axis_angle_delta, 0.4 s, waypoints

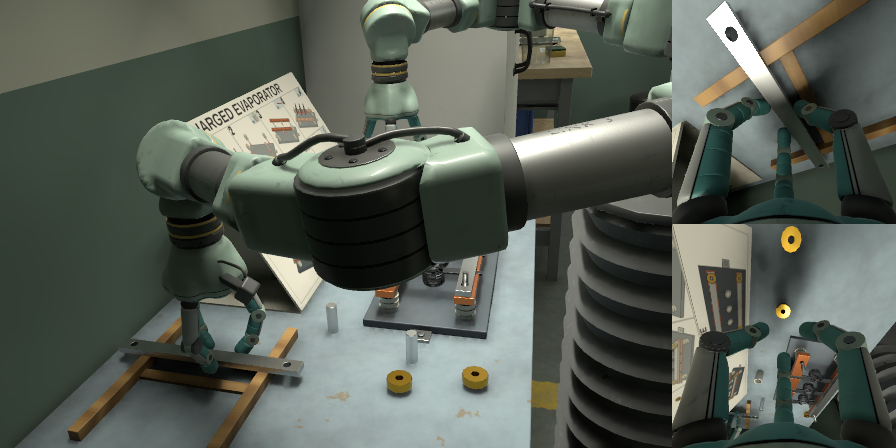R 499 -233 965, 0 0 -100, -95 32 0, 40, tips 0 -28 147, 25 14 147, -24 14 147. L 619 215 877, 0 0 -100, 0 100 0, 34, tips 0 22 148, 23 -13 147, -23 -13 147. Base. Camera 272 738 1289, 31 -87 -39, -95 -30 -8

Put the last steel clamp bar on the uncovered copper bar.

right position: 0.0 0.0 0.0; thumb: 0.0 0.1 0.0; index: 0.0 0.0 0.0; middle: 0.0 0.0 0.0
left position: 0.0 0.0 0.0; gripper: 1.5; thumb: 0.0 -2.1 -0.6; index: -0.2 0.2 -0.1; middle: 0.5 0.4 -0.1
base: 0.0 0.0 0.0
